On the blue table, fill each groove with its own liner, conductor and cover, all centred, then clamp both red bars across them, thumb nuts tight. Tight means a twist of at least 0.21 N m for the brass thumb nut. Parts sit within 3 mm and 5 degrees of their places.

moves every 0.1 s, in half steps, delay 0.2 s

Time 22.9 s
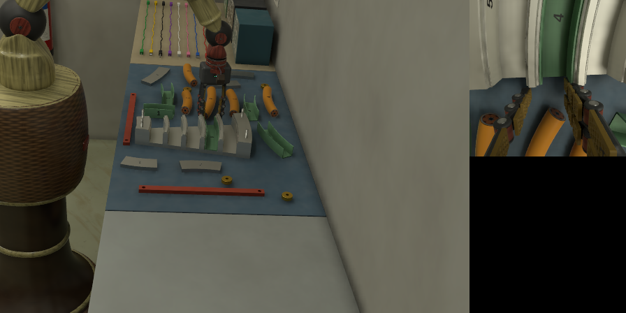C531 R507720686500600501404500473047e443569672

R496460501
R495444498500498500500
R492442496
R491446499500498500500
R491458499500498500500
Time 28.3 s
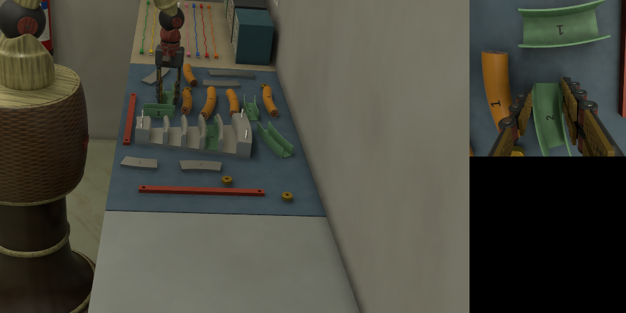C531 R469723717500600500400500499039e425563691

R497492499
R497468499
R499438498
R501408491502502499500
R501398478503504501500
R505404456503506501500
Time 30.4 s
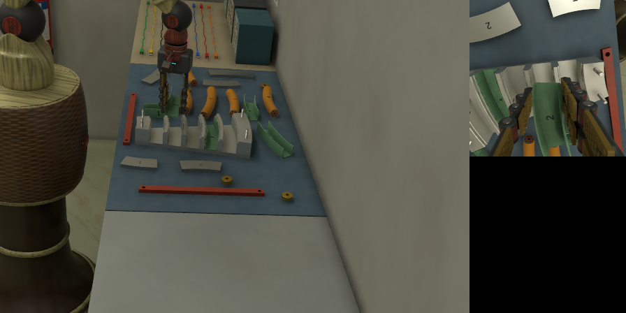C531 R479696645501600508401500515038e411547651

R501556478
R500544494
R497524499
hold
R497498499500500500500
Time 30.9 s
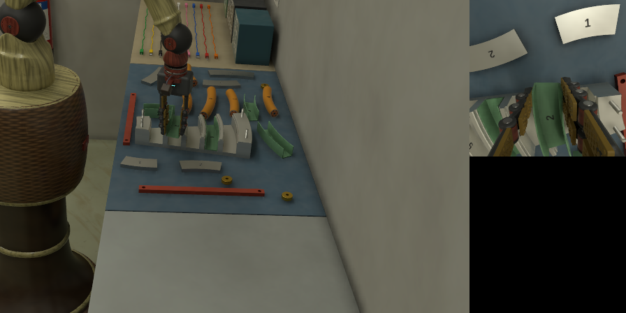C531 R481708636501600507401500516038e420553645

R498498501
hold
R498504501
R496512500500498500500
R494520500
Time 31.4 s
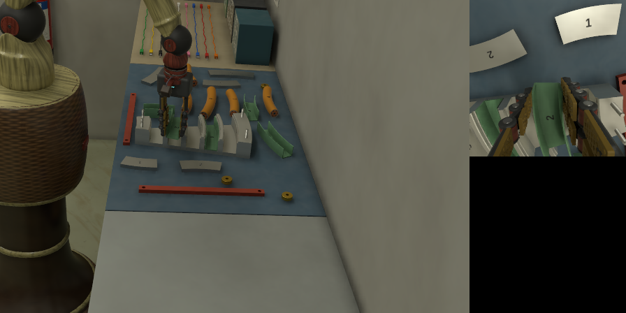C531 R481708636501600507401500516038e421554645

R496520500500498500500
R496522500498498501500
R498526501
R498530501494500500500
R498528501489500500500
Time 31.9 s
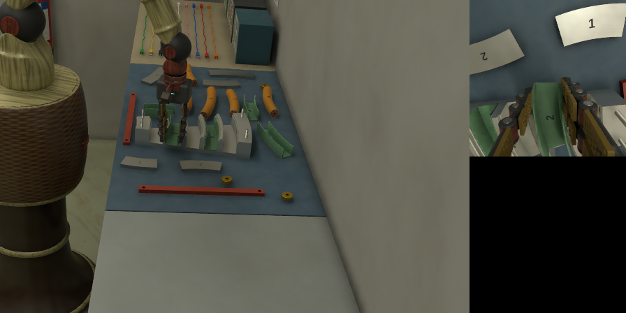C531 R480714636500600506401499515038e424557644

R499522503489500500500
R497512503
R498504501498500501510
R497500499498500501509
hold
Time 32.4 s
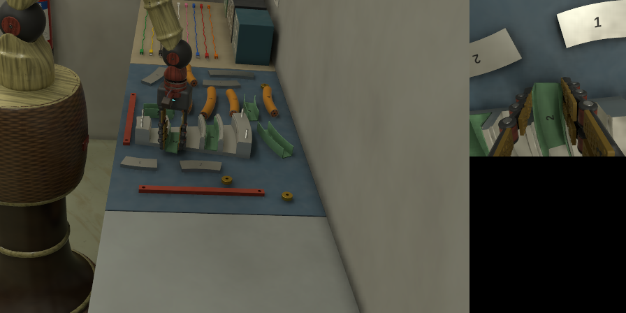C531 R480720637500600500401500515038e429560646

hold
hold
hold
R497496499
hold
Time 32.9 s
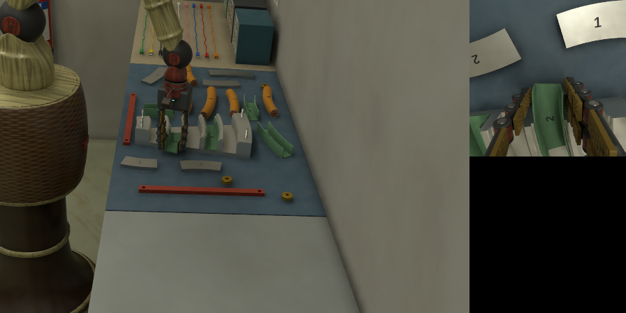C531 R480720637500600499401500515048e429561646

R493496477502504499500
R487496437502510499500
R491496429500510500500
R505498457500506500500
R518498504499498498500
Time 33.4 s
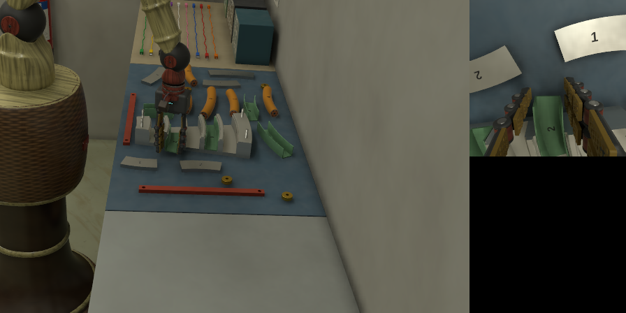C531 R479720629500600500402500519048e428560643

R520498535497492499500
R513496553498488501500
R508496555500486500500
R505496543500486500500
R502498527500490500500
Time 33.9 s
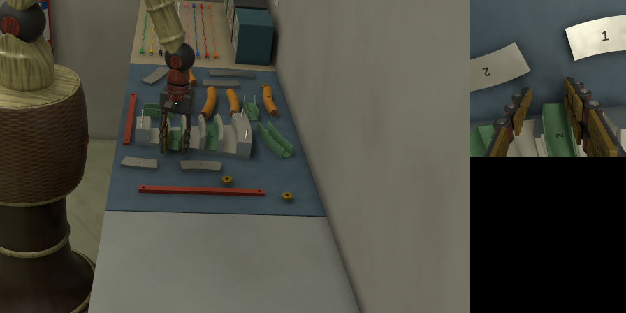C531 R483720633500600499401500514048e430561643

R501498508
R498498494502498499500
R496480489
R495450493
R495430498500502500500
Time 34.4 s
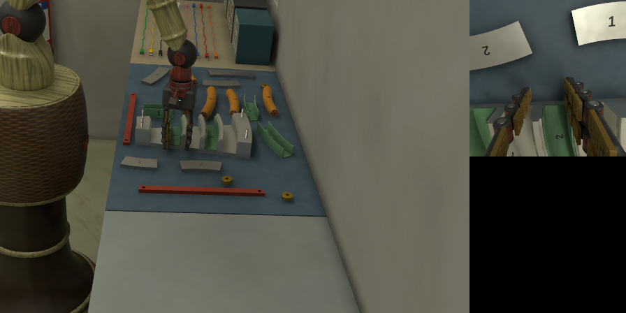C531 R483720637500600499400500508048e431561647

R489428500500504500500
R487448500
R493472498
hold
hold
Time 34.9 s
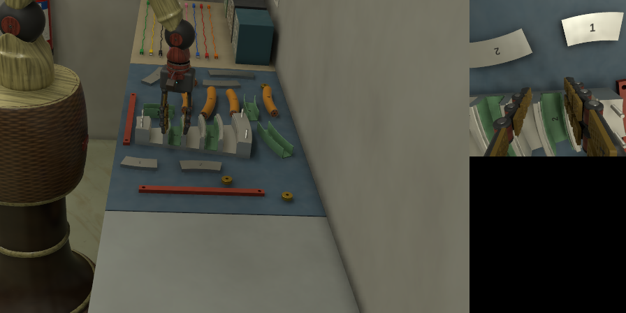C531 R481706637501600499400501510048e420553648

hold
R495474510500494500506
R492456524500484500500
R490456553499462498500
R484476577500444500500
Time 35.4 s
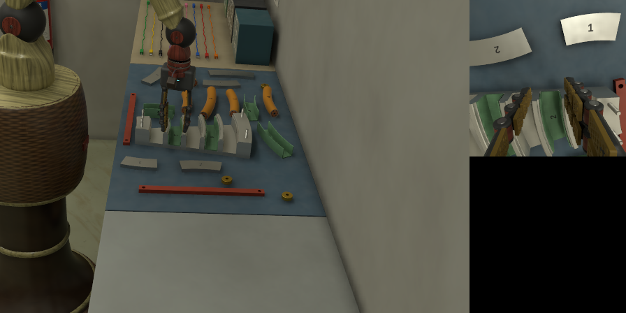C531 R482703638500600499400500507048e419553648

R485490587503434501500
R486496584503430501500
R487498580503430501500
R484498577502430499500
R486496576502430499500
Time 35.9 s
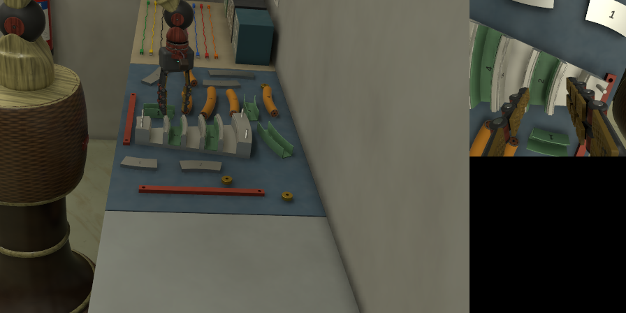C531 R479699657500600499410500457054e413549656

R486496576503430501500
R486498576503432501500
R486500578503432501500
R485506580504430500500
R485516580504432500500
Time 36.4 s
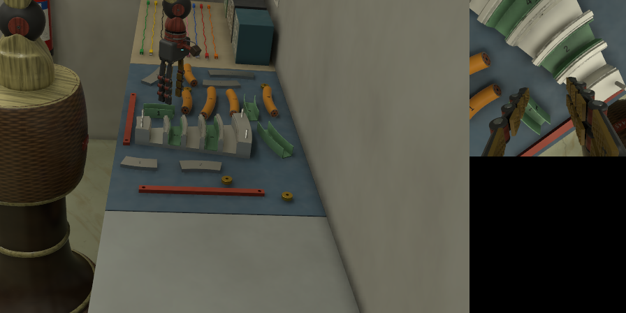C531 R475699677500600499450499413054e411548664

R486536571502444499500
R489552555502458499500
R491556533503478501500
R494548513
R498526501
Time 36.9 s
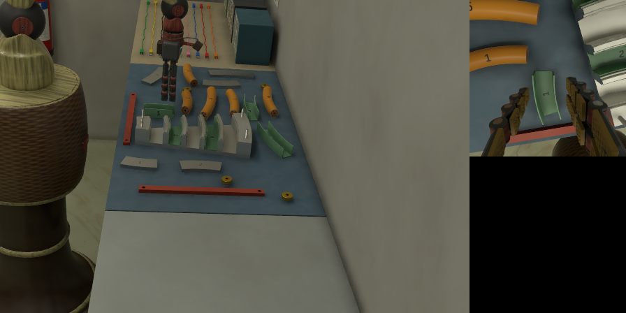C531 R472708695500600499497499400054e415552674

hold
R497496497501500497500
hold
hold
R504522499500504500500
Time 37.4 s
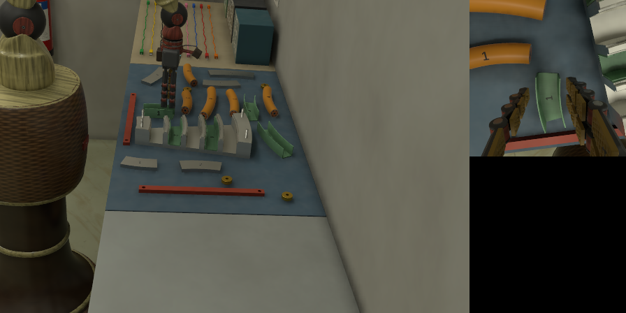C531 R472713696500600500498500400054e419556676

R507544497500508500500
R505552496
R501538497502502499475
R497520497
hold
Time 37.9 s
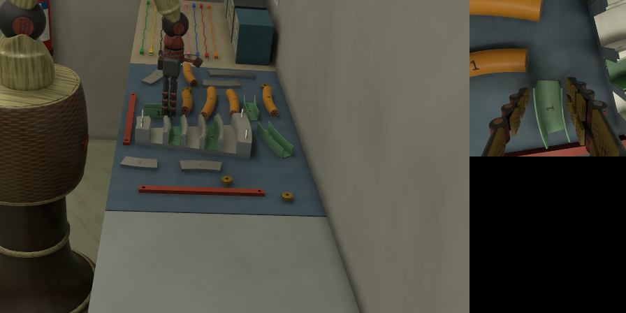C531 R473721696499600500494500400054e425560678

hold
hold
hold
hold
hold
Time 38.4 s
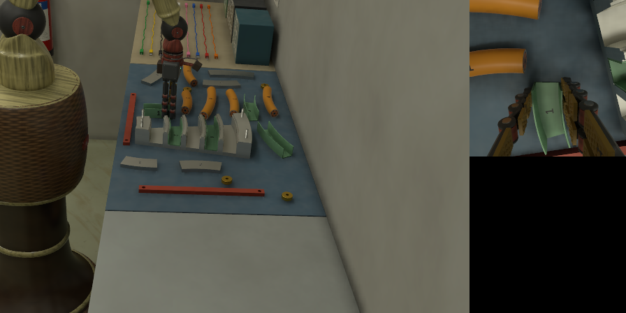C531 R473723696500600501495501400039e427562678

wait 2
R497492499
R497468499
R499438498500504500500
R500414494500518500500
R494408485500534500500
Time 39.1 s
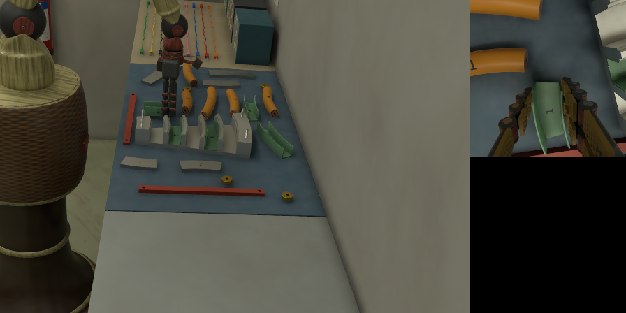C531 R473719696500600501494501400038e425561678

R494418472502546499500
R494432460503552501500
R493452447503556503500
R492464439501556504500
R491478435501554502500
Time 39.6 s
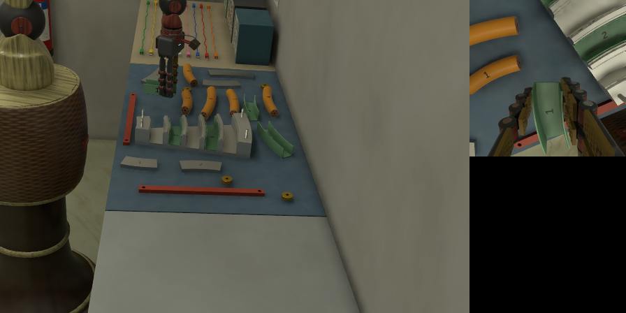C531 R472700690501600502461503408038e411549670

R491482435501554502500
R489490436501554502500
R491494435501554502500
R491496435501554502500
R491496435501554502500
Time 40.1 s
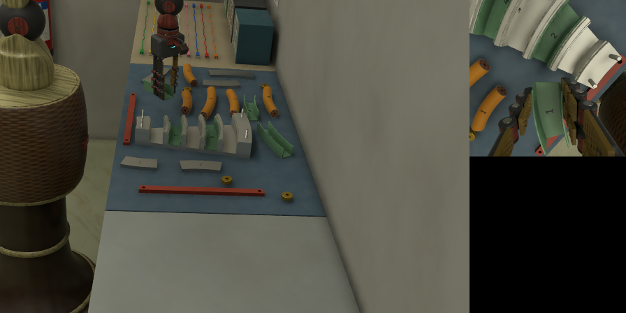C531 R471696674501600504423503437038e405546662

R491496435499554503500
R490498433499554503500
R491498429501554502500
R489498425501552504500
R487502419501552504500
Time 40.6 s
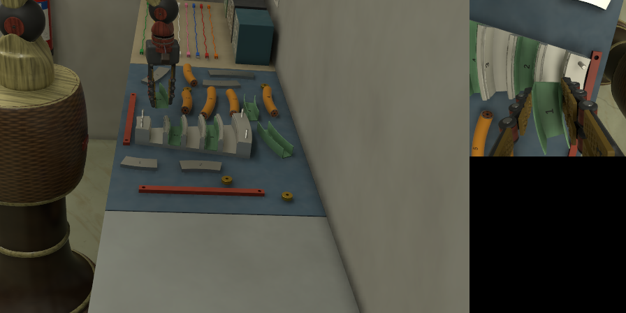C531 R469696657501600505402502480038e403545656

R489510419501550504500
R490532433501534502500
R493550452498516501500
R494556477
R497544493
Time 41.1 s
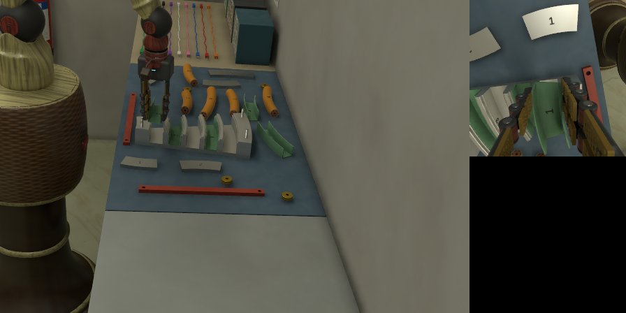C531 R466700639501600508402499518038e405546649

R496524501
hold
hold
hold
hold
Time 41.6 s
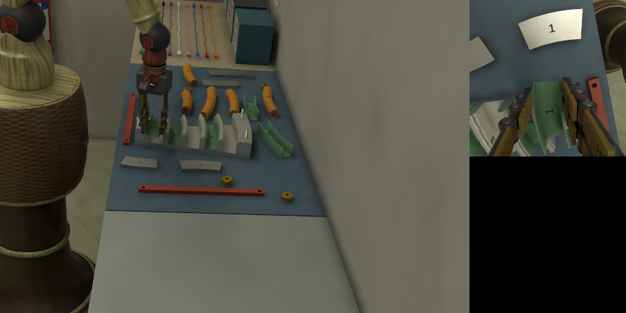C531 R466708637501600506402500519038e412551646

hold
hold
R500498500
hold
hold
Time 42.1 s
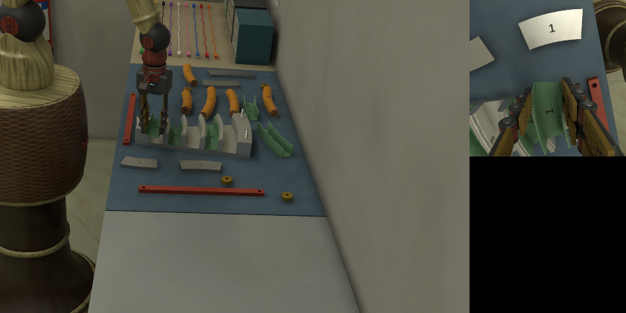C531 R466708637501600506402500519038e412551646

R498498501
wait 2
R496506500502498499500
R496514500
R496520500502498499500
R497518499
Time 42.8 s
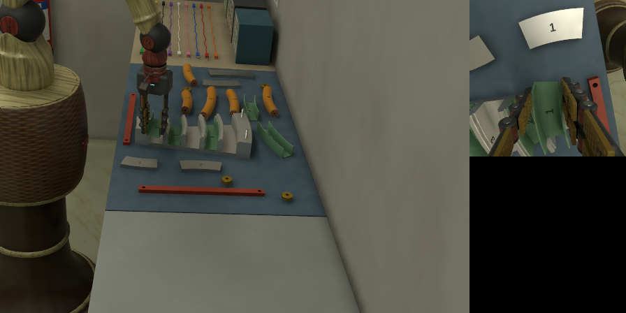C531 R466709637501600507402500518038e412551646

R498524501498498501500
R498528501496500500500
R496530501492500501500
R496526501489500500500
R499518503
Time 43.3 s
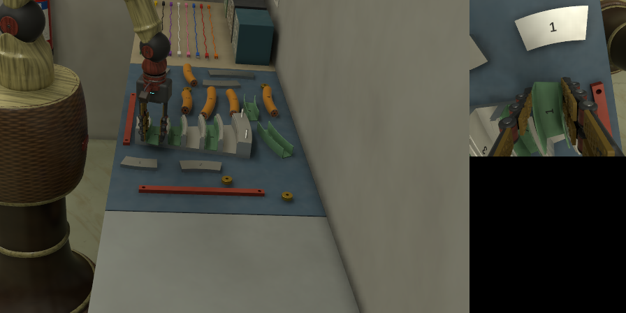C531 R466716637501600506401500517038e418555645

R499510503496500500510
R497500499498500501509
R497500499
R497500499500500500500
hold
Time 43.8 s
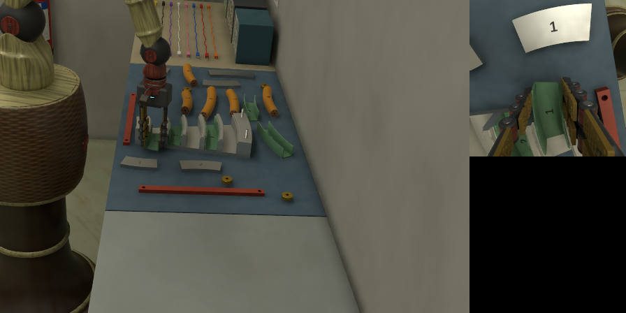C531 R466720638501600500401501517038e421557646

hold
R497496493
R489496459500506500500
R485496426498512501500
R496498437
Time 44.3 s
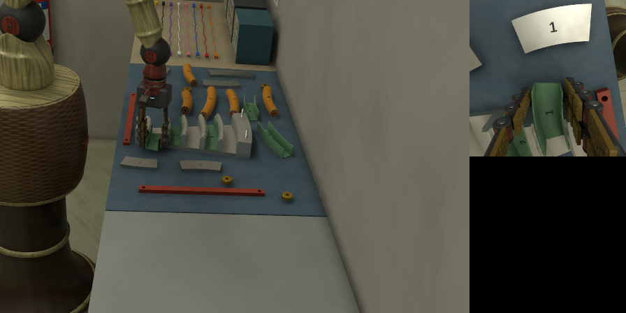C531 R466720637501600500401501517048e421557646

R512498476
R520498520500494500500
R517496547500488500500
R512496555498482501500
R509496552500482500500
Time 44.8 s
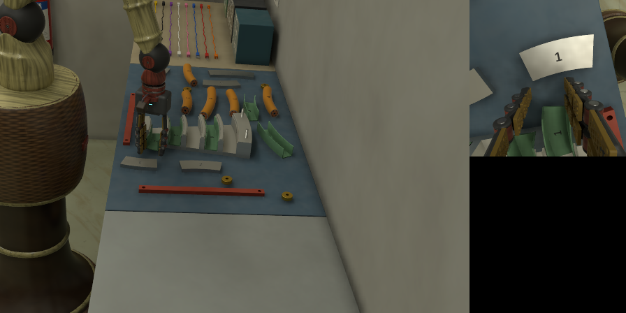C531 R467720628500600500402500521048e422558641

R505498537500486500500
R503498518502492499500
R498498501
R497492491
R497466491
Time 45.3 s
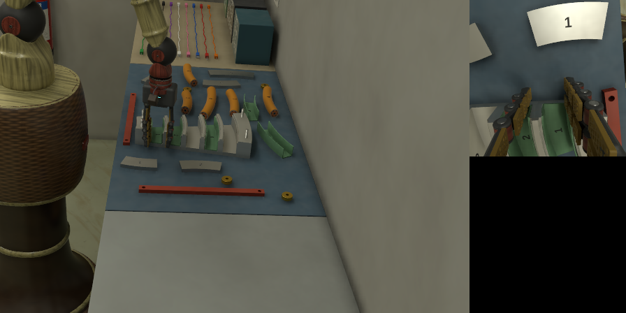C531 R470720639500600500400500508048e423558647

R496438495
R490426497500504500500
R487436499
R491462499
R497484499
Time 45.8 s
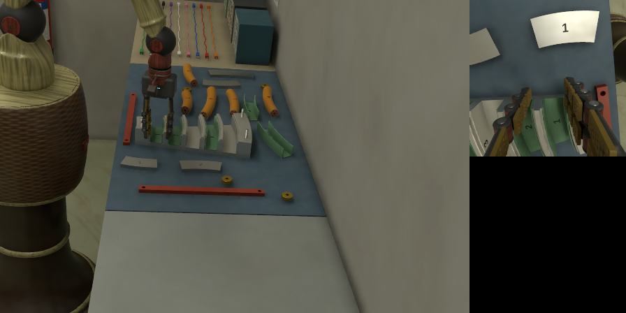C531 R469711638501600500400501509048e415552648

hold
hold
hold
hold
R496496500
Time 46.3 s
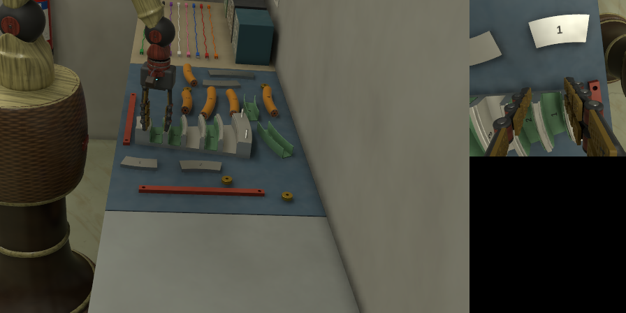C531 R468706638500600500401500510048e411550649

R496496500
hold
hold
hold
R508474504500510500506
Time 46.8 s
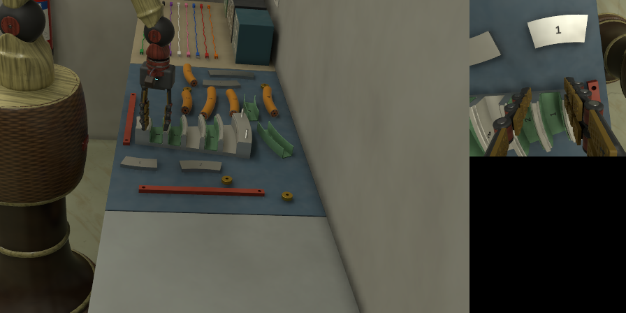C531 R467706638500600500401500510048e411550649

R522454513500522500500
R551454528499542498500
R570474540500560500500
R583490546500570500500
R583496544500572500500
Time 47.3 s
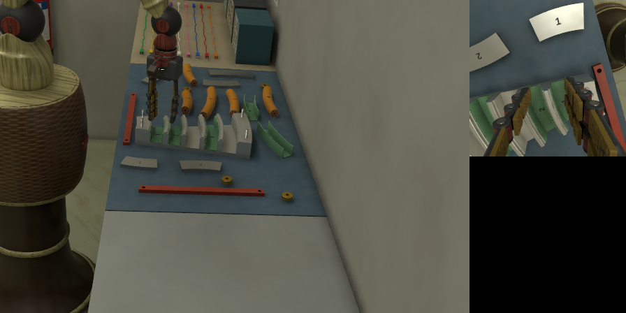C531 R476699643500600499407501536053e411548651

R575496540500572500500
R568496539502572499500
R565496538502572499500
R567498537501572497500
R566498535499572498500
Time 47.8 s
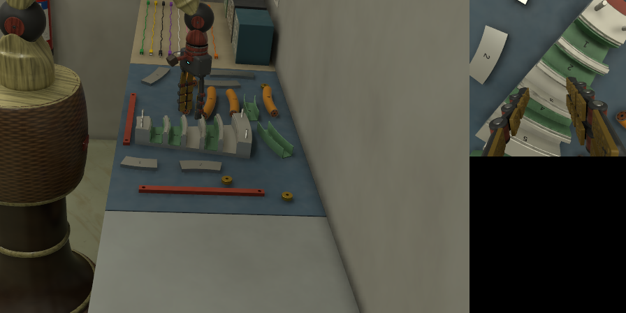C531 R494698653499600499441500581054e421553655

R565498536500572500500
R565496536500572500500
R564496534501572497500
R564498534501572497500
R564496534499572498500
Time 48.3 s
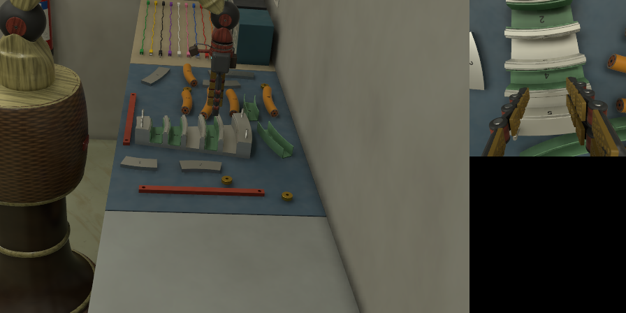C531 R512698662499600499501501600054e433559659

R567498537500572500500
R568498539500572500500
R570498538501572497500
R572498539499572498500
R575504540499572498500
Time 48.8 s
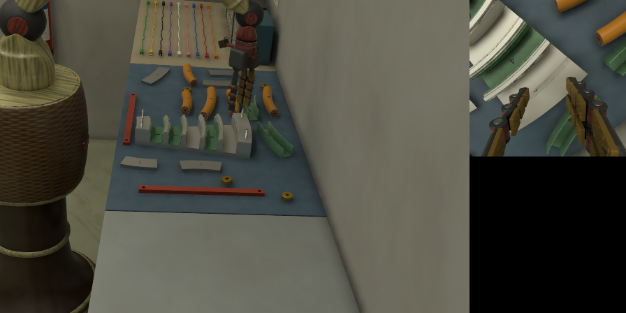C531 R529699672499600499561501580054e444567664

R577514542499570498500
R570534538501560497500
R554550529501548497500
R530556517501528497500
R511546507
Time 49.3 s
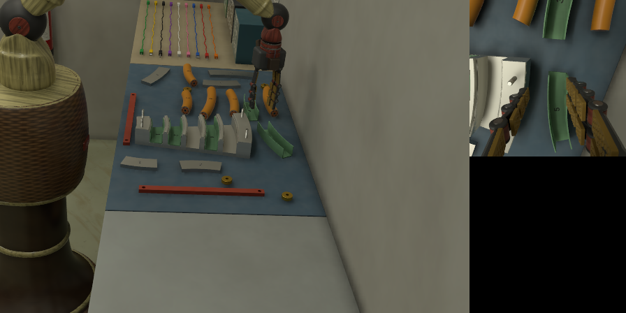C531 R548704683499600499594501533054e456581669

R500526500
hold
hold
hold
hold
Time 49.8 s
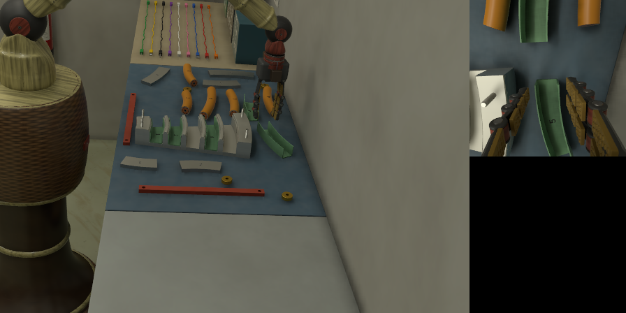C531 R551712684500600500597500525054e462589671

hold
R499496496
R499496496
hold
hold
R497508493500498500500
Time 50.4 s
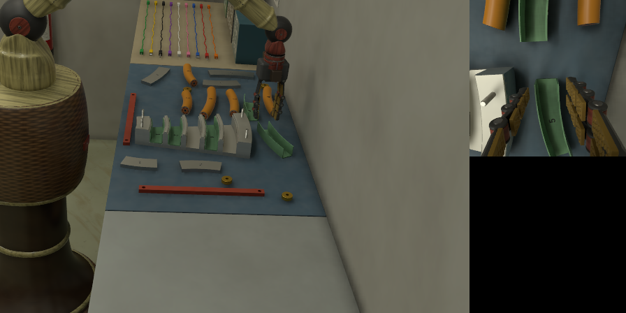C531 R551712684500600500597500525054e462589671

R497522486
R498536488502498499500
R500538494
R497534497
R497522497499500498475
R497510499
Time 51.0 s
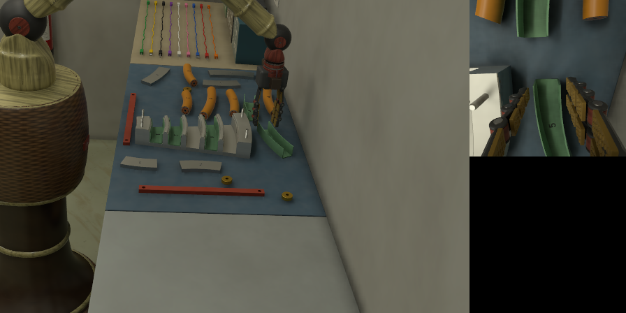C531 R552720682500600500596500526054e464593670

hold
hold
R497496497
hold
hold
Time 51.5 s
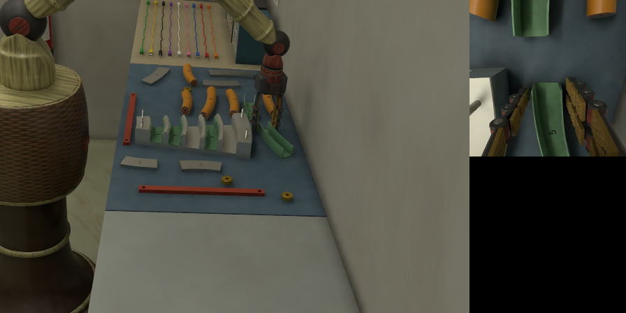C531 R552722683500600500596500526051e464594670

hold
hold
hold
R497492499
R497466499
R497436499500496500500
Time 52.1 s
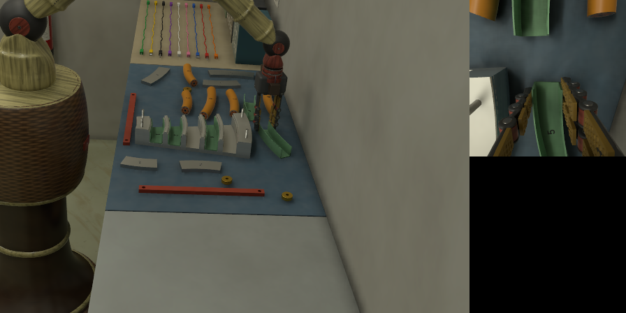C531 R551722682500600500596500526038e464594670

R497416497500480500500
R491420493500464500500
R485430488502452499500
R479440484502446499500
R471452479502444499500
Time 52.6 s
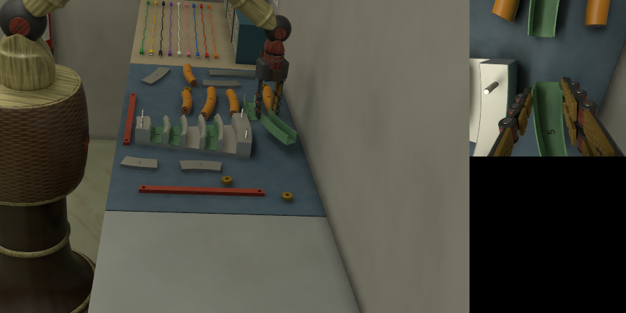C531 R551709682501600500592499538038e460586669

R466460477500446500500
R462468473500446500500
R460474474500446500500
R460482472502444499500
R460486472502444499500
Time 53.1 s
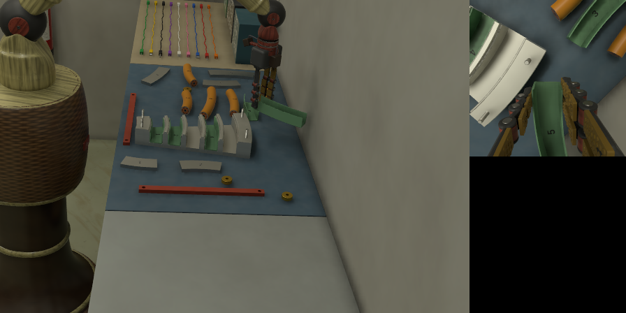C531 R544698677501600502564498577038e452576666

R459490470502446499500
R457492471501446497500
R459494470501446497500
R460494472499444498500
R462496472499444498500
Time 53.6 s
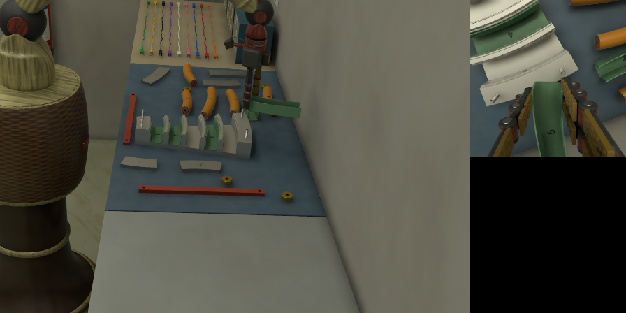C531 R534696671501600504520496598038e445569662

R462498472501446497500
R463496469501446497500
R464496466501446497500
R465496464501446497500
R468496461501446497500
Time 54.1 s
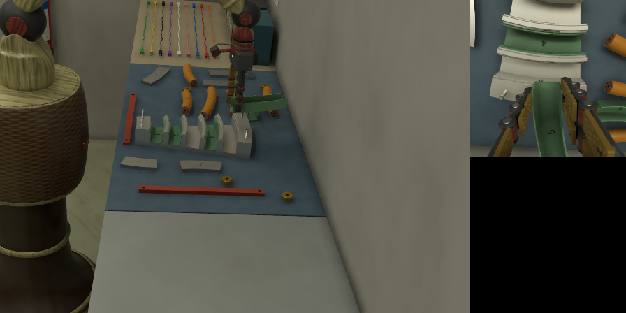C531 R525696664501600504472496596038e439564659

R471496457501444497500
R475496456500444496500
R482496451500446496500
R489496448500446496500
R503496445501446497500
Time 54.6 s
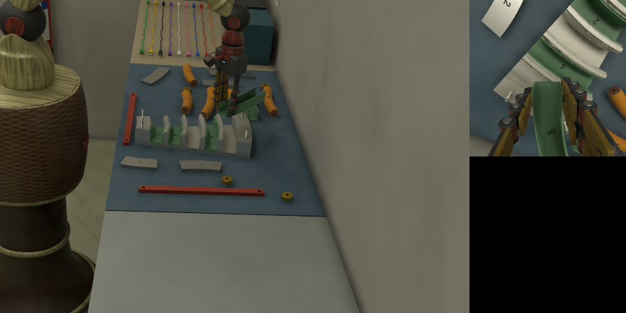C531 R517696654501600505430497571038e435561654

R513498444501444497500
R521500443500444496500
R523508442500448496500
R518530451500466496500
R514548463500484496500
